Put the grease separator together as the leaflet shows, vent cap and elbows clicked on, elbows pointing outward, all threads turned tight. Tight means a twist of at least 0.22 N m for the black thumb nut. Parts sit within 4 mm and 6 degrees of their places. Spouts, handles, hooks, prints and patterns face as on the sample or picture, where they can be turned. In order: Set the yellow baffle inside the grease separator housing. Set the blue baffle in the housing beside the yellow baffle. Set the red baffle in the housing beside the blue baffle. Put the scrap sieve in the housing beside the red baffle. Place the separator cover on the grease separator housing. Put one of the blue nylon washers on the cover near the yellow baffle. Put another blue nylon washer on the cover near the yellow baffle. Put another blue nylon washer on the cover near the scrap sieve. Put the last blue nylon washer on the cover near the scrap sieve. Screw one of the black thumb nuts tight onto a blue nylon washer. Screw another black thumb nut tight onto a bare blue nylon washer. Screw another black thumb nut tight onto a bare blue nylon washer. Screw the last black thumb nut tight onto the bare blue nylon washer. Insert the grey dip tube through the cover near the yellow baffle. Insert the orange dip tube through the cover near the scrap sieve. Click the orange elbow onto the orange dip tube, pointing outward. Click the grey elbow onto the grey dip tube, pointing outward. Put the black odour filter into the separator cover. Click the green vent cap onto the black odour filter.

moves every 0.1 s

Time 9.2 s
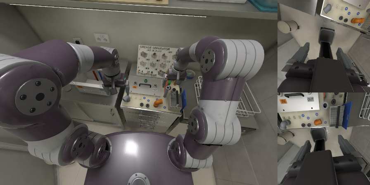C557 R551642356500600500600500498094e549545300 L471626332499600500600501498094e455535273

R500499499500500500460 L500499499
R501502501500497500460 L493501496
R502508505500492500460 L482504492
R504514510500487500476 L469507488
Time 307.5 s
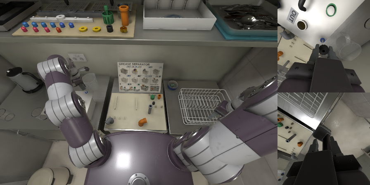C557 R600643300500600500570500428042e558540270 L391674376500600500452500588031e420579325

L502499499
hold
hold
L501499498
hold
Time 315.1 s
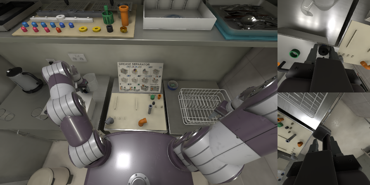C557 R600643300500600500570500428042e558540270 L390687374500600500599500513041e418586327

L500499498499443500500
L500499499500443500500
L500499499500443500500
L500499499500444500500
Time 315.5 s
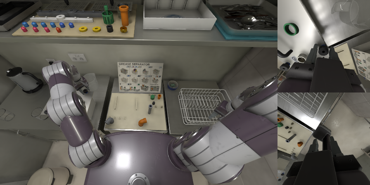C557 R600643300500600500570500428042e558540270 L390687374500600499565500576041e418586327

L501499499500444500500
L501498499500444500500
L501498499500443500500
L500499499500443500500
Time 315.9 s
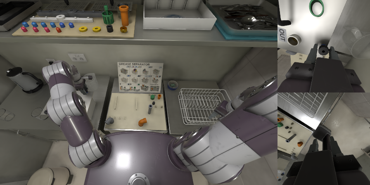C557 R600643300500600500570500428042e558540270 L390686374500600499479501598041e418586327

L500499498500444500500
L500499498500443500500
L500499499500443500500
L501499499500443500500
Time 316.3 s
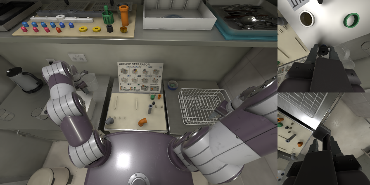C557 R600643300500600500570500428042e558540270 L390686374500600499414501551041e418586327

L501499499500444500500
L501499499500447500500
L500499499500466500500
L500499499500487500500
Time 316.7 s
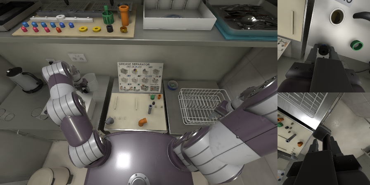C557 R600643300500600500570500428042e558540270 L390686374501600500401501484041e418586327

hold
hold
L501499499500500500460
hold
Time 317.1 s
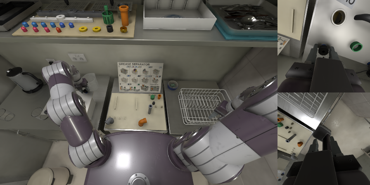C557 R600643300500600500570500428042e558540270 L390687374501600499402501482036e418586327

hold
hold
L500499498500504500500
L500499498501523500500
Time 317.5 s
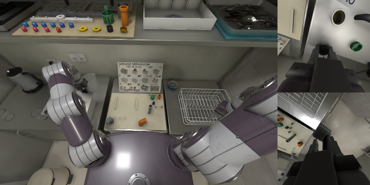C557 R600643300500600500570500428042e558540270 L390687374501600499401501484031e418586327

L500499498501544500500
L500499498501555500500
L500499499501557500500
L500499499501556500500
